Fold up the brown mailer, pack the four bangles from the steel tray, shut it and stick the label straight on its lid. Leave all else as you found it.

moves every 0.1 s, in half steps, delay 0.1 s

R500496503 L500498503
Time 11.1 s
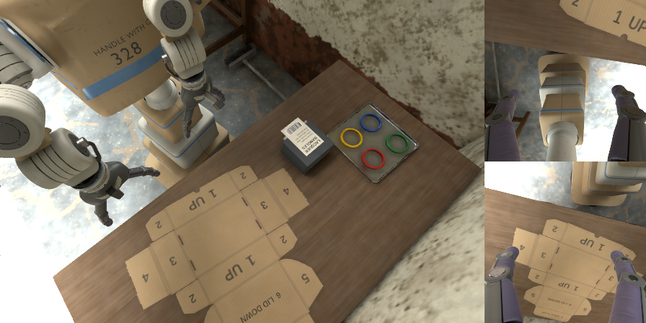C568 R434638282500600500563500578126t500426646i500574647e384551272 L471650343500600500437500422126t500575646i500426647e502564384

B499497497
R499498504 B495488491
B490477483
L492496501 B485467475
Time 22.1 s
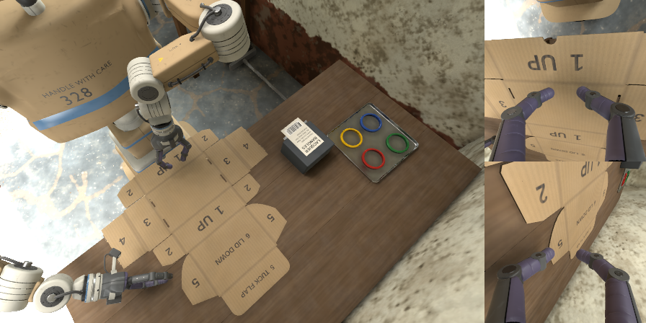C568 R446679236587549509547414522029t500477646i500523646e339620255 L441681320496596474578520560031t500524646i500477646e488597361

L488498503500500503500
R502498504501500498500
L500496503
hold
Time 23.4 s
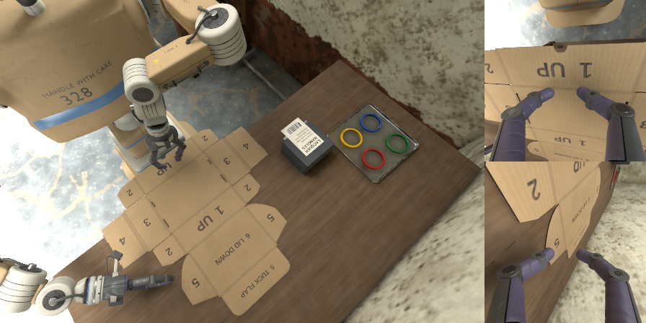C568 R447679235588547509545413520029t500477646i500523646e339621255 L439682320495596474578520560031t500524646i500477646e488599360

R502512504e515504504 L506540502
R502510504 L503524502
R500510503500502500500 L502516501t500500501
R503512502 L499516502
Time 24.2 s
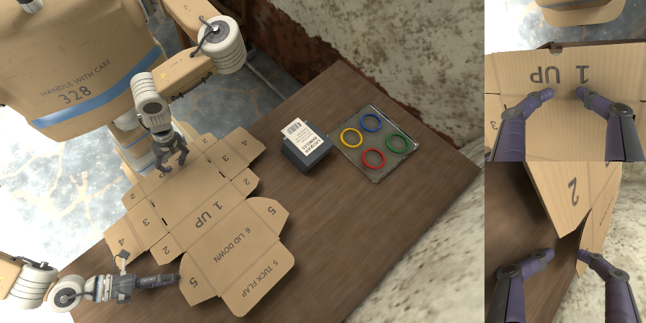C568 R451683236588547509545413519029t500477646i500523646e345623256 L440690320495596474578520560028t500522645i500477646e488604360

R550498514 Lt500504501
R546496513 Lt500505502
R537496512500500500500
R527496508i500500501 Lt500506502
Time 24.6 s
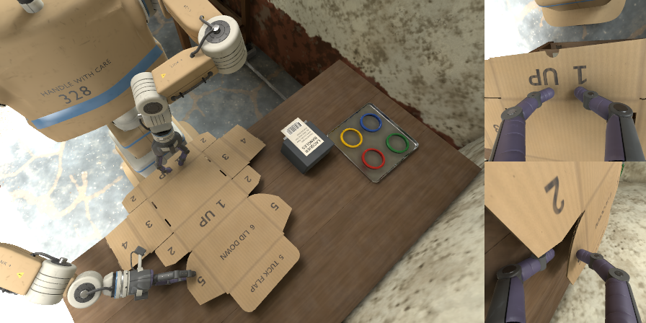C568 R462683238588547509545413520030t500477646i500523646e355625258 L440690320495596474578520560027t500521645i500477646e488604360

R517496508
Lt500507502
R500496503i500499500
Lt500508502
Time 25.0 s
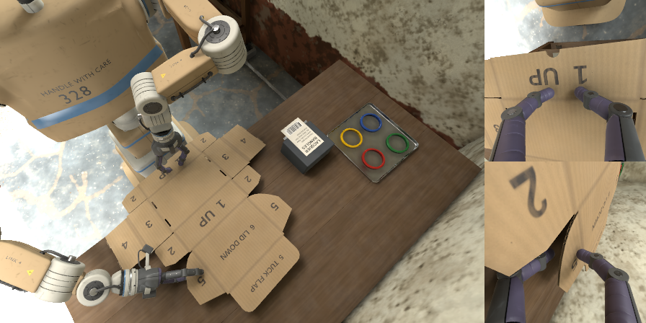C568 R465683239588547509545413520030t500477646i500524647e357625259 L440690320495596474578520560028t500521645i500477646e488604360

L500500503
L502486504498502499500t500508502
L504472501495502496500t500508502
L516464487487500490500t500506502
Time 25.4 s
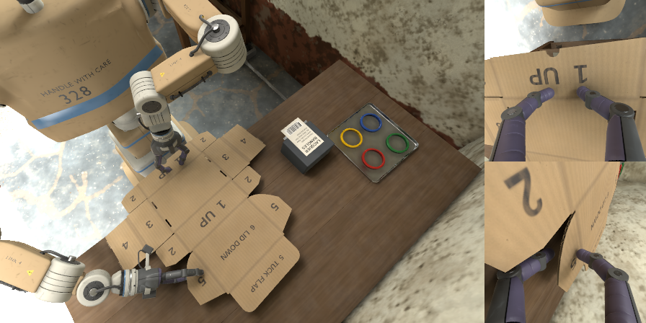C568 R465683239588547509545413520030t500477646i500523647e357625259 L441688320496596473578520559034t500527647i500477646e488602360

L527468470481500485500t500501500
L538476456475500480500t500496499
L544488448473500479500t500494498
L544498448473500479500e494502495
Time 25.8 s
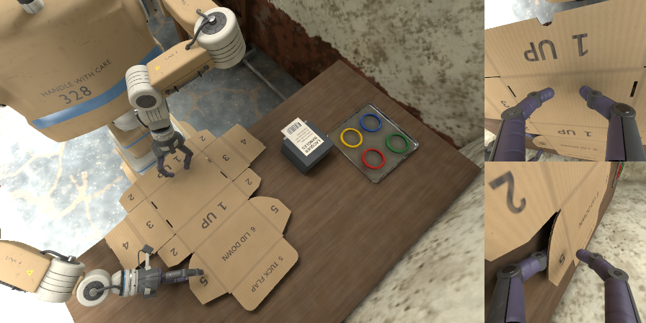C568 R465683239588547509545413520030t500477646i500523647e357625259 L448683311508591458581519556033t500526647i500477646e487599359

L538508459478500483500
L527518473484500488500
L517526485491500493500
L507524495494500495500
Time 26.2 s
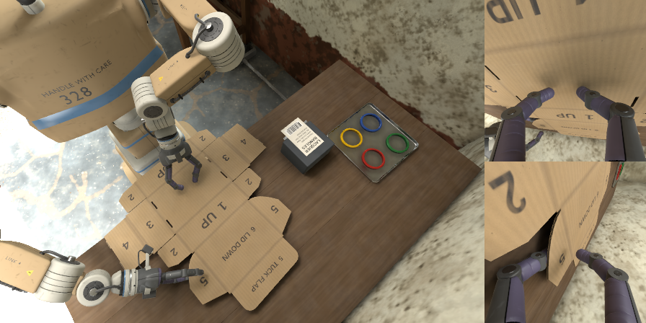C568 R465683239588547509545413520030t500476646i500523647e357625259 L454687304516584448583518554030t500523645i500477646e486602358

R499496504497498500500 L504520498
R499486507490492500500t500501499
R498474509481482498500 Lt500503502
R494462513470470496500t500502499 Lt500505503
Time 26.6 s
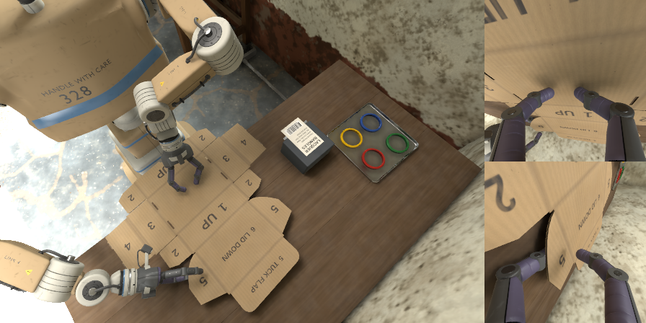C568 R465682239588547510544414526032t500475646i500523647e357625259 L455688303518583447583516554027t500520644i500477646e486604358

R488454518461462494500
R483448522455458492500t500504499 Lt500506504
R481450523453458491500 Lt500507504
R479454527455458489500e489452494 L497512500t500508504
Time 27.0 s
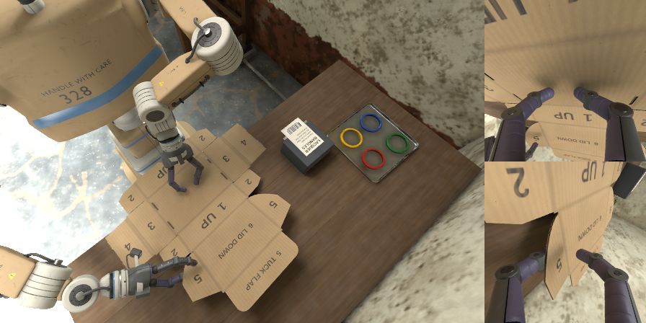C568 R461672244585548520526427563032t500474646i500523647e354616257 L455688303518583447583516554027t500520645i500477646e485603358

R476456527456458488500t500505499 Lt500509504
R473458530457458486500 Lt500509504
R471460533460458486500t500506499 Lt500510504
R466462537458456485500
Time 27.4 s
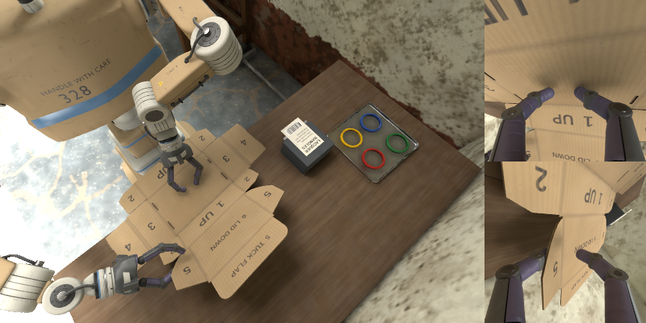C568 R456664250582548530498449586031t500475646i500523647e351607255 L455687303518583447583516554028t500521645i500477646e485603358

R463464540460456483500t500506499 Lt500510504
R459466544458458482500e461472497 Lt500511503
R454468551454460481500e454472497
R449476554453462483500e450474498
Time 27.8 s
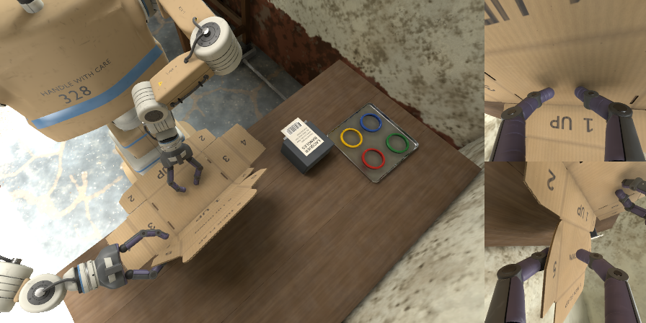C568 R448659257579548538471475592029t500477646i500523647e346601255 L455687303518583447583516554028t500521646i500477646e485603358

R445482559453462483500e449480500 Lt500512504
R442494563453462483500e448488502
R439500567454460481500t500503499e449494503 Lt500512504
R439514564455460482500e449502503
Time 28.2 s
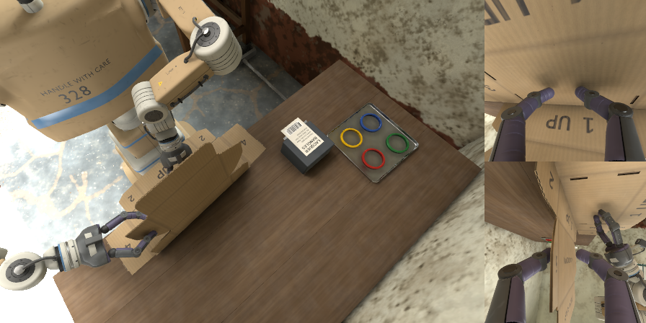C568 R437656269575552541446511584028t500478646i500523647e334597255 L454687303518583447583516554029t500522646i500477646e485603358

R443520559460462483500t500502499e459508503 Lt500513503
R463516540473474489500e478508503
Rt500501499
R499500504
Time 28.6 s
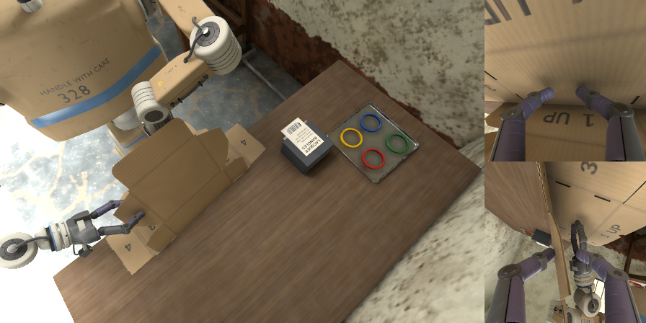C568 R427660278571555544433535565028t500479645i500523647e325598256 L454687303518583447583516554029t500523646i500477646e485603358

Rt500499500
hold
R498500506496498499500
R488508516489492494500
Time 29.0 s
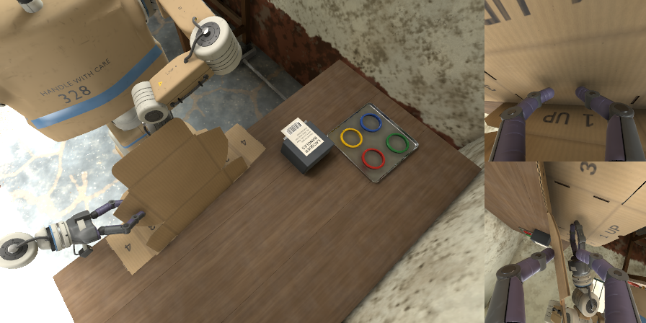C568 R427660278571555544432535565029t500477645i500523647e325598256 L454687303518583447583516554029t500523645i500477646e485603358

R480514522485486493500
R486510517489490494500t500501501
hold
Rt500502500
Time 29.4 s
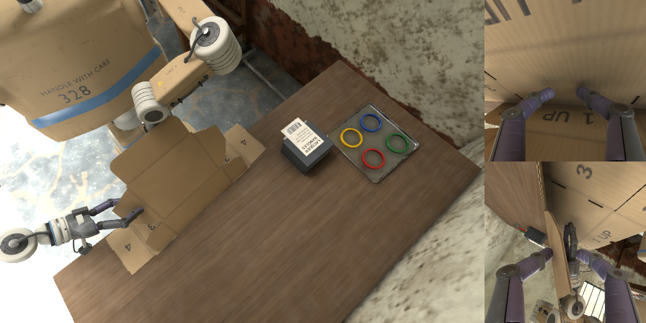C568 R425662281570556544430542558031t500475647i500523647e323599256 L454687303518583447583516554029t500523646i500477646e485603358

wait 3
Rt500503499 Lt500512503
R508494496505504504500e501510498
R530480475521518512500
R551468452539534518500
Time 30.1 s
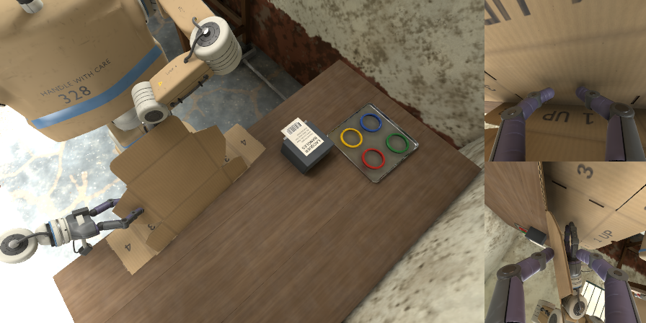C568 R426661280570556544431539560029t500477646i500523647e324599256 L454687303518583447583516554029t500522645i500477646e485603358

R564468439547540522500 Lt500512504
R567480436549542521500
R568492437549542521500
R564502439551542520500 Lt500512504
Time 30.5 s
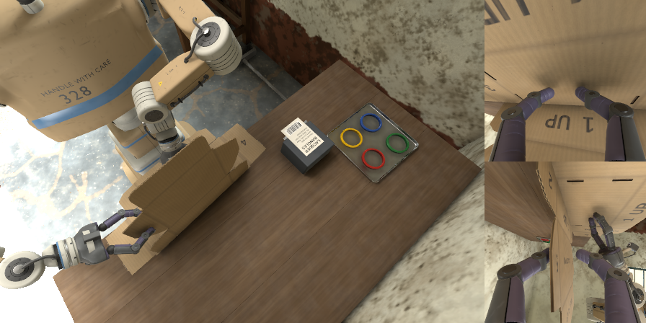C568 R440657266575552542451501587028t500478646i500523647e335602254 L454687303518583447583516554029t500522645i500477646e485603358

R560512441551540520500t500500501
R556520445549542519500t500499500
R551528452546544519500t500499500
R532532459539542518500
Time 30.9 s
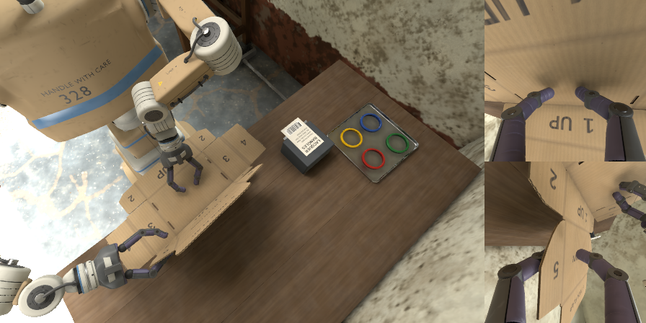C568 R451660255579548539475467591029t500477646i500523647e344608254 L454687303518583447583516554029t500522646i500477646e485603358

R490536461527530511500 Lt500512503
R453536460515520507500
R433538459511514506500
R435538469513514510500
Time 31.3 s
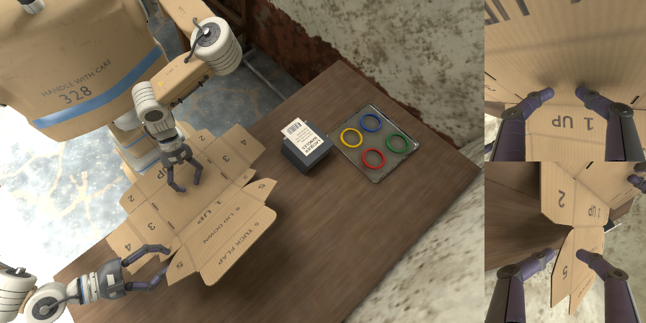C568 R447667246582548532496450587029t500477646i500523647e343614255 L454687303518583447583516554029t500522645i500477646e485603358

R449538487520522523500
R464538507526528538500e491484498
R475534518528530545500e510476497
R480532522526528544500
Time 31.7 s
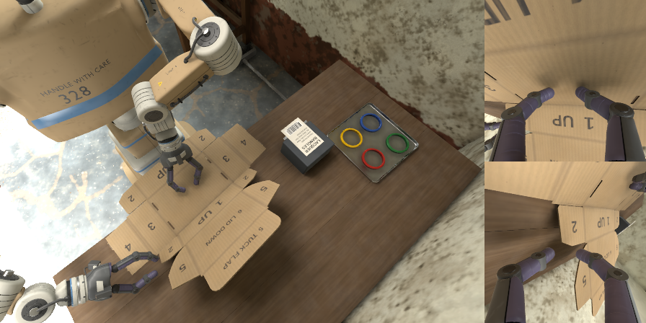C568 R437676244576559527520439577029t500477646i500523647e337615254 L454687303518583447583516554029t500523645i500477646e485603358

R485526519521522535500
R489516514516516525500
hold
R499500504502502504500
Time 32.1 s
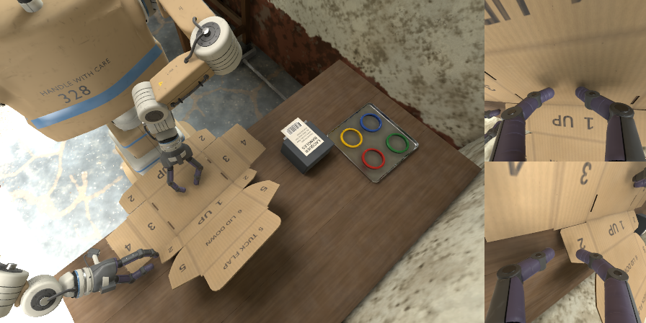C568 R434681247566571526544436563029t500477646i500523647e340612254 L454687303518583447583516554029t500522645i500477646e485603358

hold
R500498503
R500496503500500500500
hold
R515496510498496499500
R536496519495492496500
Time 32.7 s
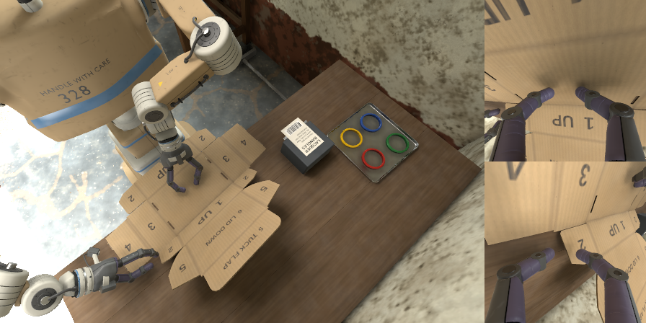C568 R434681247566571526545436562029t500477646i500523647e340612254 L454687303518583447583516554029t500522645i500477646e485603358

R551496526492488494500
R554494528491488493500
R533484532494492495500
R503472541 Lt500511504
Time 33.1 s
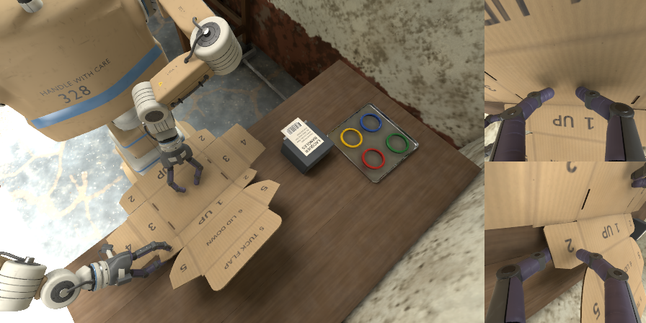C568 R444680252566570528537438569030t500476646i500523647e348612255 L455687303518583447583516554029t500522645i500477646e485603358

R485462547497500500500
R482460555496500502500
R495464557498500503500e490476497
R509470559498502503500e506480499
